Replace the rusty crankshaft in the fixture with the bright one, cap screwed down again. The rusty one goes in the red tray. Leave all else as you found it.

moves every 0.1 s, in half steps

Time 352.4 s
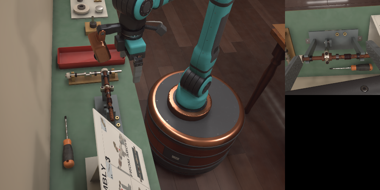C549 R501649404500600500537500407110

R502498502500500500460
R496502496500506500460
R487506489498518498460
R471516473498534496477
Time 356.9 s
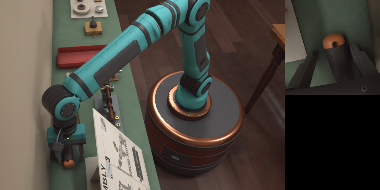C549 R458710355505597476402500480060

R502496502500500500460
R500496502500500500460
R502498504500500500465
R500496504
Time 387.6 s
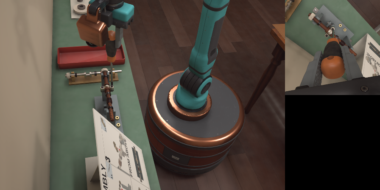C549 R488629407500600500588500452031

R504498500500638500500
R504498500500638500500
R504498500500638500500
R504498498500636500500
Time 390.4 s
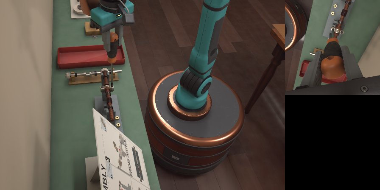C549 R488630405500600500428500431031

R502500506500410500500
R500500506500372500500
R500500506500364500500
R500500506500362500500
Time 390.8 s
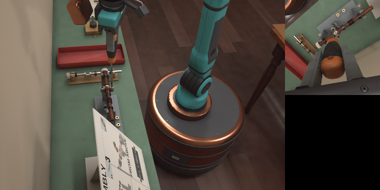C549 R488630406500600500480500402031

R500500506500362500500
R500500506498360500500
R498500506498360500500
R498500504500362498500
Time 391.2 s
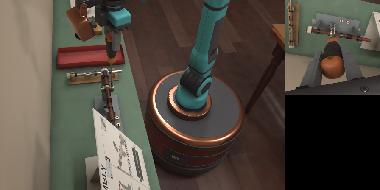C549 R488630407499600500566500424031

R498500502500362498500
R498500502500362500500
R498500502500360498500
R498500502498360498500
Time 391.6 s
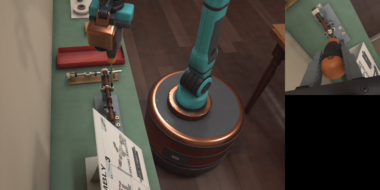C549 R487630407499600500600501496031

R498500500500362498500
R498500500500362498500
R500500500500384498500
R500498500500420498500
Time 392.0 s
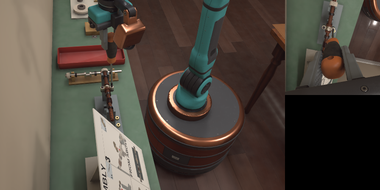C549 R487630406499600500575501566031

R502496502500458498500
R502490502
R502488504500522500500
R504488504500572500500
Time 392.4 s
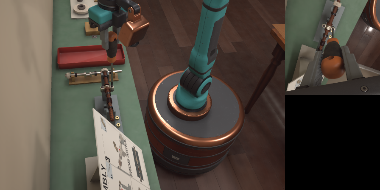C549 R487629406500600500569500573031

R504494504498612500500
R504496504498632500500
R504496506498636500500
R506496504500638500500
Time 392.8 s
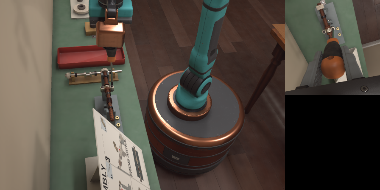C549 R487629407500600500600500500031

R506496504500638500500
R506498502500638500500
R504498502500636502500
R504498500500636502500
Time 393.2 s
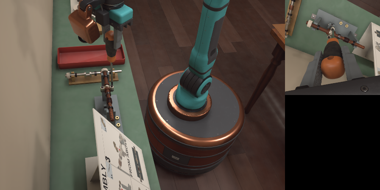C549 R488629407500600500569500428031

R504496500500636502500
R504496500500638500500
R504496500500638500500
R502498498500638500500
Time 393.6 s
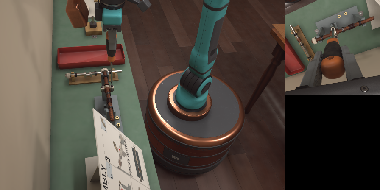C549 R488629406500600500495500400031

R502498498500638500500
R502498498500626500500
R502498500500594500500
R500500500500556500500
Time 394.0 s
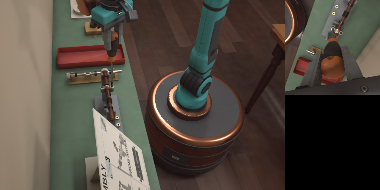C549 R488629406500600500433500426031

R500504502500526500500
R500508502
hold
hold
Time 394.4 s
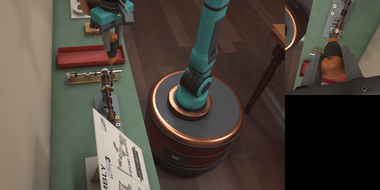C549 R488630405500600500428500431031

hold
R502500504500454500500
R502500506500410500500
R502500506500372500500
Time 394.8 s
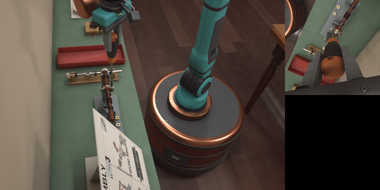C549 R488630406500600500451500413031

R502500506500362500500
R500500506500360500500
R500500506500360500500
R498500506500362500500
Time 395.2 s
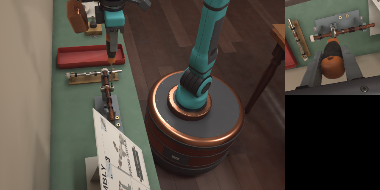C549 R488630406500600500530500405031

R498500506500362500500
R498500504500360500500
R498500504500360500500
R498500502500360500500
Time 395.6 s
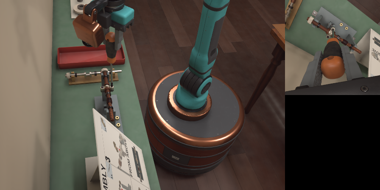C549 R488630407499600500585501448031

R498500502500360498500
R496500502500360498500
R498500502500360498500
R498500500500362498500
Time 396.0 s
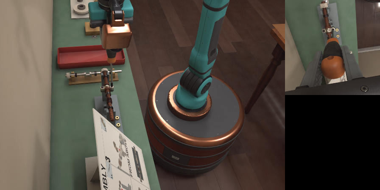C549 R487630407500600500596500526031

R500500500500384500500
R500498500500420498500
R500496502500456498500
R500490502
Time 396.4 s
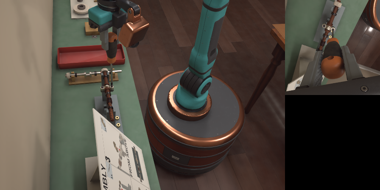C549 R487630406500600500568500574031

R502488502500522500500
R504488504500572500500
R506492504498614500500
R506496506498632500500
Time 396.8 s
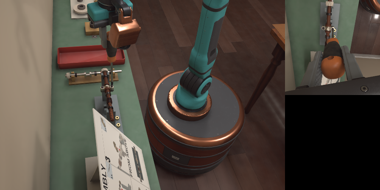C549 R487629406500600500592500540031

R506498506498636500500
R504498504500636500500
R504496502500638500500
R504496502500638502500
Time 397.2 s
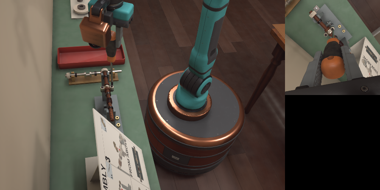C549 R488629407500600500592499461031

R506496502500638502500
R506496502500636502500
R504498500500638500500
R502498500500638500500
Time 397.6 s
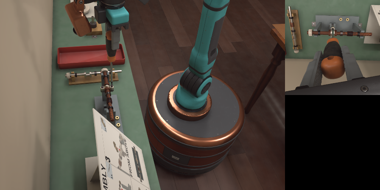C549 R488629406500600500535500406031

R502498498500638500500
R502496498500638500500
R502496498500638500500
R502498500500626500500
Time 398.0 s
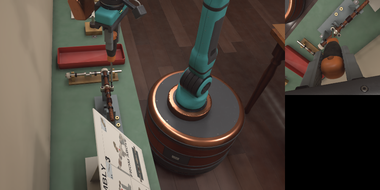C549 R488629406500600500455500410031

R502500500500594500500
R502502502500556500500
R500504502500524500500
R500506502500508500500
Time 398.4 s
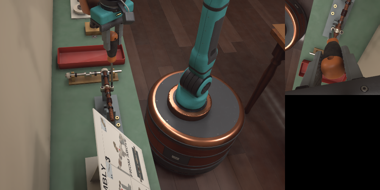C549 R488629406500600500429500430031

R502504502500502500500
hold
hold
hold
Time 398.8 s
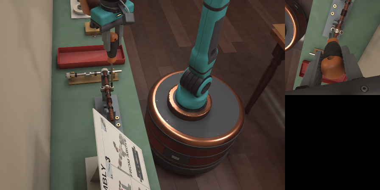C549 R488630405499600500428500431031

R500500504500456498500
R502500506500410500500
R502500506500372500500
R502500506500362500500
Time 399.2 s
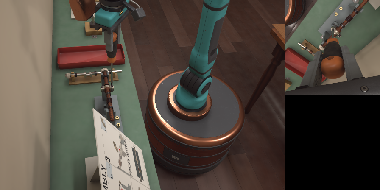C549 R488630406500600500470500405031

R500500506500362500500
R498500506500362500500
R498500506500362500500
R498500506500360500500
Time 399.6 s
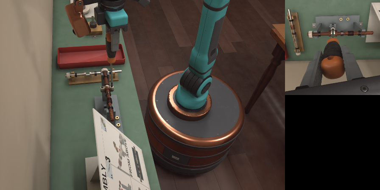C549 R488630406500600500549500413031

R498500504500360500500
R498500504500360500500
R498500504500362500500
R498500502500362500500
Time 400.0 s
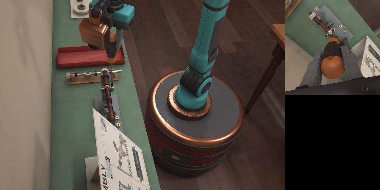C549 R488630407499600500597501476031

R498500502500362498500
R498500500500360498500
R498500500500360498500
R500500500500384498500
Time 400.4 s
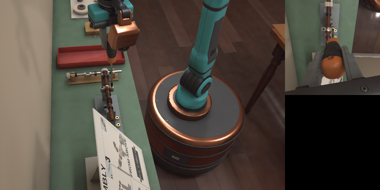C549 R487630407499600500589500545031

R500498500500420498500
R500496502500458498500
R502490502
R502488504498522500500
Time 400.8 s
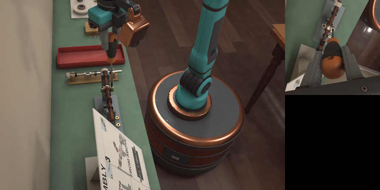C549 R487630406500600500567500574031

R504488504498570500500
R504492504500612500500
R504496504500632500500
R504498504500636500500
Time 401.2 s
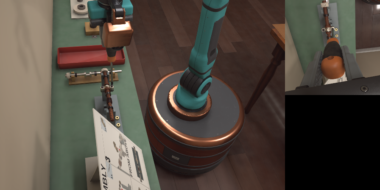C549 R487629406500600500598500521031

R506498504500636502500
R506496504500638502500
R506496502500638502500
R504496502498638500500
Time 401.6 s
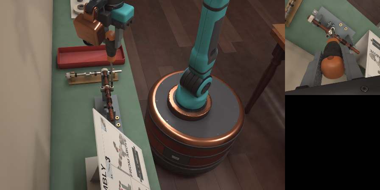C549 R488629407500600500582500443031

R504496502498638500500
R504498502500638500500
R504498500500638500500
R504498498502636500500
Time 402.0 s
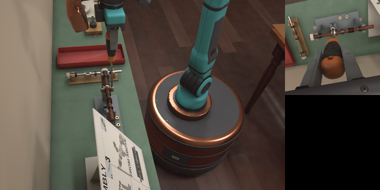C549 R488629406500600500525500403031

R502496498500636500500
R502496498500638500500
R502498500500628500500
R502500500500594500500
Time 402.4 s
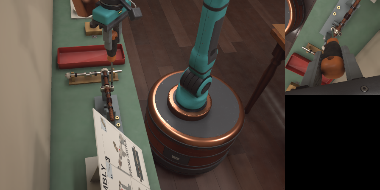C549 R488629406500600500448500415031

R500502502502556500500
R500504502500524500500
R500506502
R502504502500502500500
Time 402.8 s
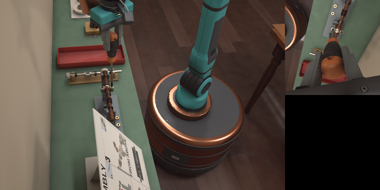C549 R488630406500600500428500431031

hold
hold
hold
hold
R502500504500456500500
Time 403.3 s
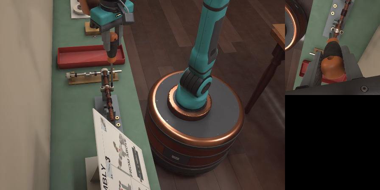C549 R488630405500600500428500431031

R502500506500410500500
R502500506500372500500
R500500506500364500500
R500500506500362500500
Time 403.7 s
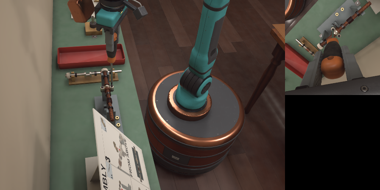C549 R488630406500600500480500402031

R500500506500362500500
R500500506500360500500
R498500506500360500500
R498500504500362498500
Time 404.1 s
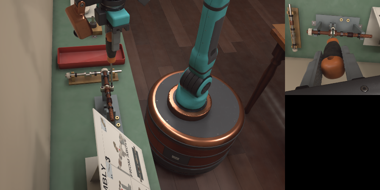C549 R488630406499600500557501418031

R498500504500362498500
R498500504500368498500
R500498502500398500500
R500498502500434500500
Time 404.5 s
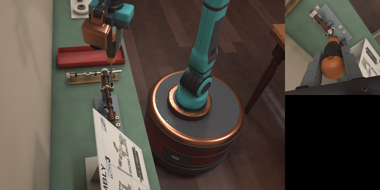C549 R488630407500600500596500473031

R500494502500468500500
R500488502500492498500
R496488502498522500500
R492490500500550500500
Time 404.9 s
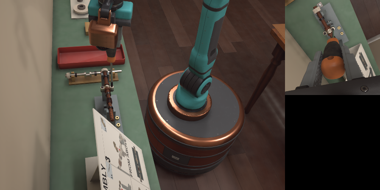C549 R487629407500600500600500490031

R488494499500578500500
R484494497500596500500
R482496497500606500500
R482496497500610502500
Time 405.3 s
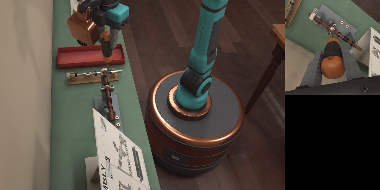C549 R484628406500600500582500443031

R482496497500606502500
R484496497500598502500
R486496499500580500500
R490496500500562500500
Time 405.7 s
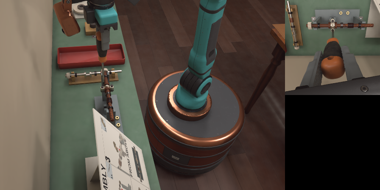C549 R482628405500600500541500409031

R494502502500536500500
R498508502
R502512502
R502512502
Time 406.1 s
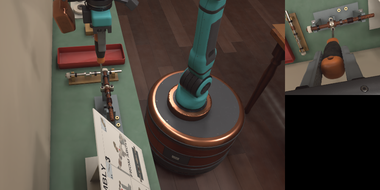C549 R480630405500600500521500402031

R502508502
hold
R500500502500502500500
hold
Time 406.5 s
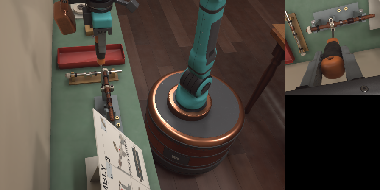C549 R480631405500600500521500402031

hold
R500500504500456500500
R500500506500410500500
R500500506500374500500
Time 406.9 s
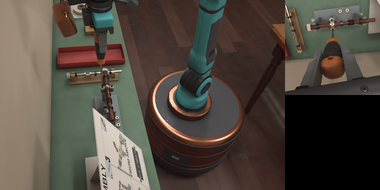C549 R480631405500600500539500408031

R498500506500364500500
R498500504500364500500
R498500504500364498500
R498500502500364500500
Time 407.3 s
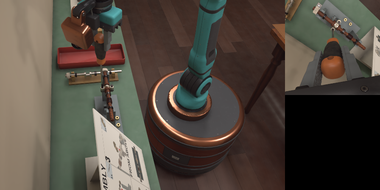C549 R480631405499600500593501463031

R498500502500364500500
R498500500500362498500
R498500500500360498500
R498500500500380498500
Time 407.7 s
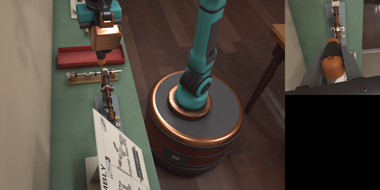C549 R479631405499600500591501541031

R500498500500416498500
R502496500500456498500
R502490502
R502488504500522500500
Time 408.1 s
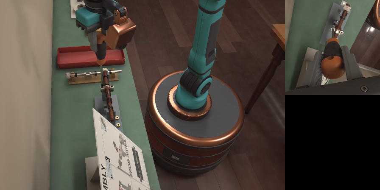C549 R479631405500600501569500572031

R504488506498570500500
R502494504498612500500
R504496504498632500500
R504496504500636500500
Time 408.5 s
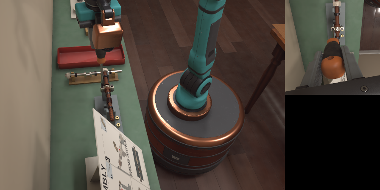C549 R479629405500600500596500528031

R506496504500638500500
R506496504500638500500
R506498502500638502500
R504498502500636502500
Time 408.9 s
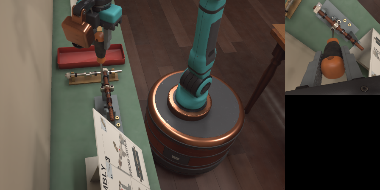C549 R480629405500600500586500449031

R504498500500636502500
R504496500500638500500
R504496500500638500500
R504496500500638500500
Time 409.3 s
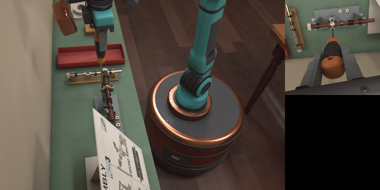C549 R480629405500600500522500403031

R502498500500638500500
R502498500500638500500
R500498500500626500500
R500498500500594500500
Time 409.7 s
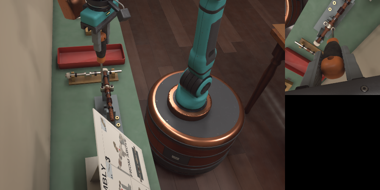C549 R480629404500600500453500412031

R500500500500556500500
R502504502500526500500
R502508502
hold
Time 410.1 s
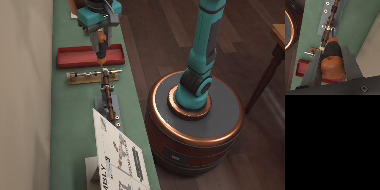C549 R480631404500600500426500433031

hold
R500500504500454500500
R500500504500408500500
R500500504500372500500
